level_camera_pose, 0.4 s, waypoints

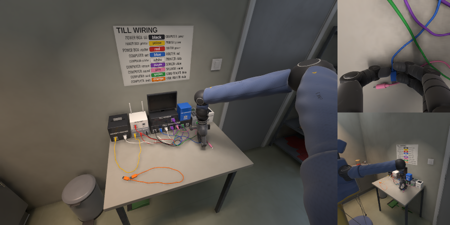R 234 696 694, 12 99 -1, 1 1 100, 7, tips 0 -18 159, 15 7 161, -15 17 160. Base. Head -17 32. Camera 1502, 0 54 84, 100 0 0
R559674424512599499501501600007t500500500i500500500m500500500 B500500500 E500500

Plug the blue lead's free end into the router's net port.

R557674424512599499501501600000t500511494i500491494m500490495
